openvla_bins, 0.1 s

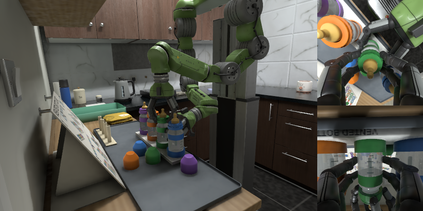R 25 110 765, -83 41 -38, 48 17 -86, 47, tips 19 -32 146, 18 32 146, -18 31 146, -18 -31 146. L 18 54 750, 5 97 22, 96 2 -28, 38, tips 19 27 146, 18 -27 146, -18 -26 146, -18 26 146. Base. Camera 354, -5 -97 -22

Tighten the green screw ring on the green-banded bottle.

128 128 128 128 128 128 66 128 128 128 128 128 128 128 128 128 128 128 128 128 128 128 130 171 138 46 128 128 128 128 128 128 128 128 128 128 128 128 128 128 128
